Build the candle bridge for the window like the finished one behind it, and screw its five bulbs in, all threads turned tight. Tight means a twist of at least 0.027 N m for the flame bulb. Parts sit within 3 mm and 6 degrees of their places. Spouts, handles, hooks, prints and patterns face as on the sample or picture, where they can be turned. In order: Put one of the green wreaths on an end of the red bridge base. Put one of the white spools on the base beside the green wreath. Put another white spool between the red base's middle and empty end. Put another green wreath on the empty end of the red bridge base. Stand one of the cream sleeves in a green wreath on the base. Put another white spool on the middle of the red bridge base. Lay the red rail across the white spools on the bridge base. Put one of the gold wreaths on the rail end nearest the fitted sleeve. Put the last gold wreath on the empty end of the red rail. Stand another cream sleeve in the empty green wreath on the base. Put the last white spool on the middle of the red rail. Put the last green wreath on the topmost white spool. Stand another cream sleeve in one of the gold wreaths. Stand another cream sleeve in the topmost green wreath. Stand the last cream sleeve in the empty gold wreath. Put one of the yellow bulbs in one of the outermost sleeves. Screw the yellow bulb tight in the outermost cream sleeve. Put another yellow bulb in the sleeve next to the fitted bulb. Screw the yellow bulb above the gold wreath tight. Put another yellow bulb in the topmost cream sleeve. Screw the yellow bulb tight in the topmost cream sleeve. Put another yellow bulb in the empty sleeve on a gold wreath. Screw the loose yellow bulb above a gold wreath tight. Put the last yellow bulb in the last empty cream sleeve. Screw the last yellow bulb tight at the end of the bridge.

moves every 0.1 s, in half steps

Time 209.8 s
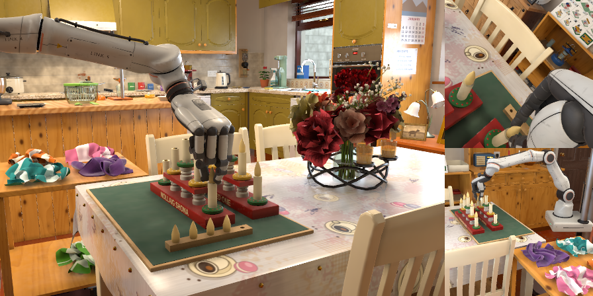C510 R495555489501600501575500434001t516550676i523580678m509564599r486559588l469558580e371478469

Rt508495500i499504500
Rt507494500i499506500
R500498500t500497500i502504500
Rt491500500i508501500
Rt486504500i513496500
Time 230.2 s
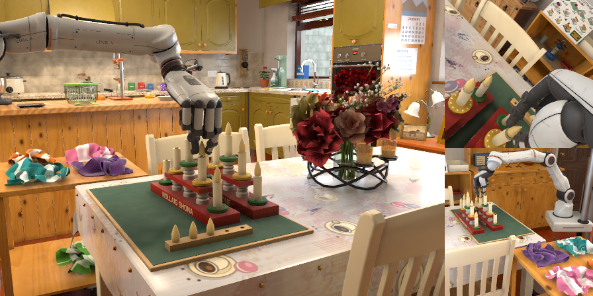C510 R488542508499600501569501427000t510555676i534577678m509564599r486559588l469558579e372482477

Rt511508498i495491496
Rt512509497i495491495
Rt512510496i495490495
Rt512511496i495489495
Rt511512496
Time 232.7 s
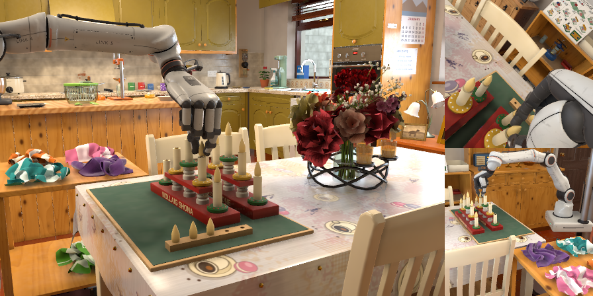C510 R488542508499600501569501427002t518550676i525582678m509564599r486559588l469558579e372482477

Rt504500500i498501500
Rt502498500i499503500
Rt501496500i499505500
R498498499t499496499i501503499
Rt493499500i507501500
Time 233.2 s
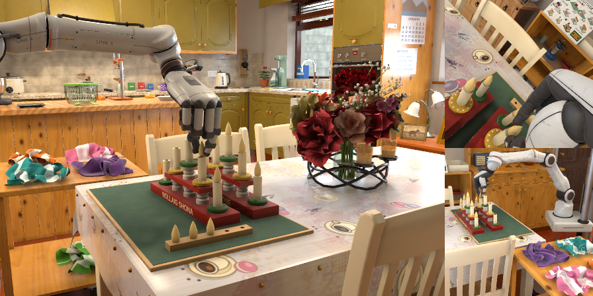C510 R488542508499600501569501428008t522546676i522586678m509564599r486559588l469558579e372482477

Rt487503500i512497500
Rt485508500i513494500
Rt490508500i508492500
Rt499510499i501491498
Rt508511499i496488497
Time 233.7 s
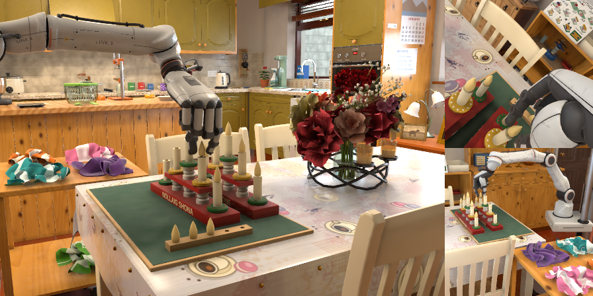C510 R488542508499600501569501428000t505552676i537579678m509564599r486559588l469558579e372482477

Rt511512498i494488496
Rt511506499i495492497
Rt511506499
Ri496492496
Rt511508497i495491496
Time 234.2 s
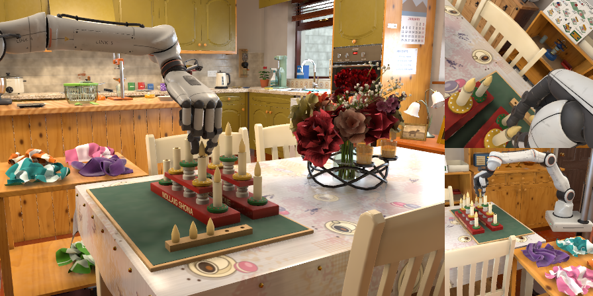C510 R488542508499600501569501427000t511555676i533578678m509564599r486559588l469558579e372482477

Rt512509497i495490496
Rt512510496i495489496
Rt511512495i495488495
Rt511513495
hold
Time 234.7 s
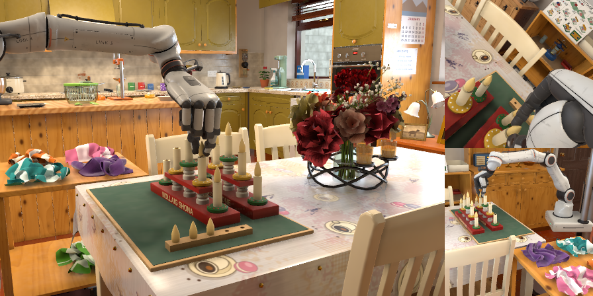C510 R488542508499600501569501427002t520550676i523582678m509564599r486559588l469558579e372482477

Rt503499500i500502500
Rt501496500i499505500
Rt500495500
R498498499t495497500i504502500
Rt489501500i510499500
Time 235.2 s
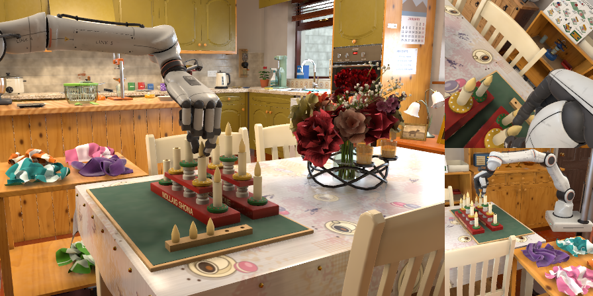C510 R488542508499600501569501428009t521545676i523586678m509564599r486559588l469558579e372482477

Rt485506500i514495500
Rt487508500i511493500
Rt496509499i504492499
Rt505511499i497489498
Rt511513498i494487496
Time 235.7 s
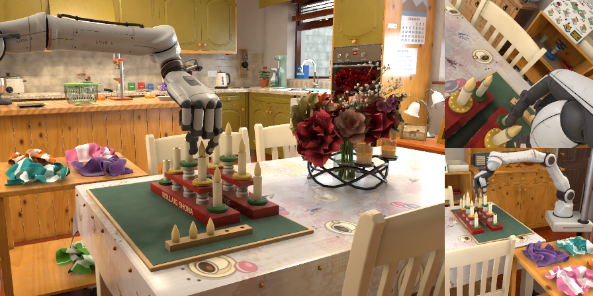C510 R488542508499600501569501428000t507555676i536577677m509564599r486559588l469558579e372482477

Rt511507499i495491497
hold
Rt511506498i496492496
Rt511507498i495491496
Rt511508497i494491496
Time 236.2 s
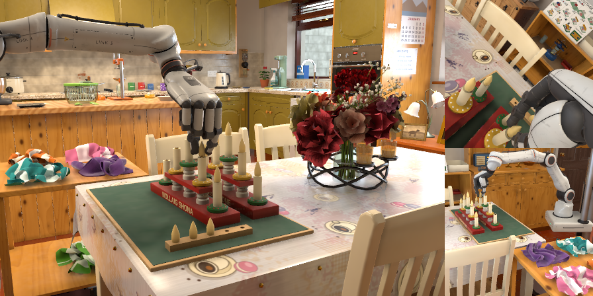C510 R488542508499600501569501427000t512554676i532579678m509564599r486559588l469558579e372482477

Rt512510496i495490495
Rt511511496i495489495
R498498499t510513495
Rt509513496i498487496
Rt503499500i498500500
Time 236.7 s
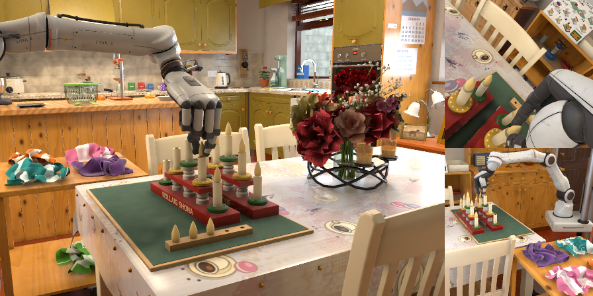C510 R488542508499600501569501427002t520550676i523582678m509564599r486559588l469558579e372482477

Rt503496500i499503500
Rt501495500i499505500
Rt498497500i502503500
Rt491500500i508501500
Rt486505500i513496500
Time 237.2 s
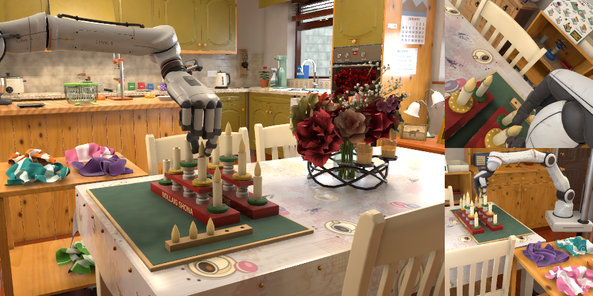C510 R488542508499600501569501428009t519545676i525586678m509564599r486559588l469558579e372482477

Rt486508500i513493500
Rt492508499i507492499
Rt501510499i499490498
Rt509512498i495488496
Rt511512498i494488496
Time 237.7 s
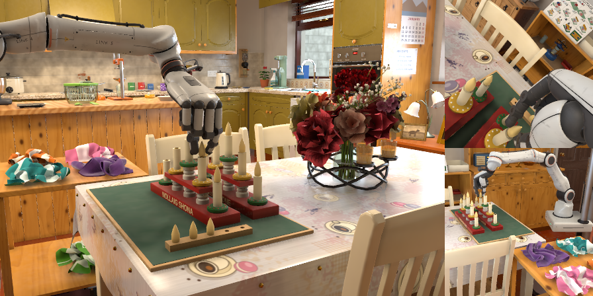C510 R488542508499600501569501427000t508556676i536576677m509564599r486559588l469558579e372482477

Rt511506499i495492497
Rt511506499
Rt511507498i495492496
Rt511508497i495491496
Rt512509497i495490496
